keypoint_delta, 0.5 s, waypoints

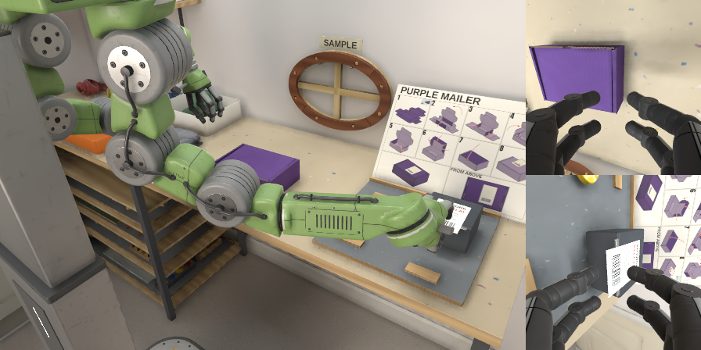R 336 561 687, 51 57 64, 35 -82 45, 29, tips 19 -23 147, 18 23 146, -18 23 146, -18 -22 146. L -199 478 1177, 31 95 -11, -74 31 60, 28, tips 18 22 147, 18 -22 147, -18 -22 147, -18 22 147. Base. Camera 682, -4 51 86, 100 7 0

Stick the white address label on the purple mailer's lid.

R523528526505486507493513492t500510500i500492500m500492500r500508500 L500500500497502503504499497t500500500i500501500m500500500r500500500 B500500500
